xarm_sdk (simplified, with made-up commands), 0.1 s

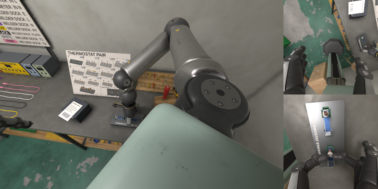R 337 -267 45, 3 -3 -100, 49 -87 4, 7, tips 0 -14 128, 23 87 140, 0 11 130, -23 88 140. L 398 102 403, 0 0 -100, 0 -100 0, 126, tips 0 76 145, 23 -74 147, 0 -74 147, -23 -74 147. Base. Head -52 52. Camera 100 -60 669, 38 -48 -79, -79 -62 0
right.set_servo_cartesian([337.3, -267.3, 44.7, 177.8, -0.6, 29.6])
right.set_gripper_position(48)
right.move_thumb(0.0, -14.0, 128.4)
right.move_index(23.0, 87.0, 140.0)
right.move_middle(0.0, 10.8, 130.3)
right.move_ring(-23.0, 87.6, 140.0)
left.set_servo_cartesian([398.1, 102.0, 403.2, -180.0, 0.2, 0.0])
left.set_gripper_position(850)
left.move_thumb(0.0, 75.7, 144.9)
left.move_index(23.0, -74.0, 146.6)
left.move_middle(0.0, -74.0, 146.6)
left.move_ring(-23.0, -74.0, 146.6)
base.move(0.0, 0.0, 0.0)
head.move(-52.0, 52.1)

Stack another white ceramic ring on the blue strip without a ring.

right.set_servo_cartesian([336.8, -267.8, 40.8, 177.8, -0.6, 29.6])
right.set_gripper_position(0)
right.move_thumb(0.0, -11.6, 127.2)
right.move_index(23.0, 87.5, 139.5)
right.move_middle(0.0, 7.8, 129.5)
right.move_ring(-23.0, 87.2, 140.2)
left.set_servo_cartesian([397.9, 102.0, 403.3, -180.0, 0.1, 0.0])
base.move(0.2, 0.2, 0.0)
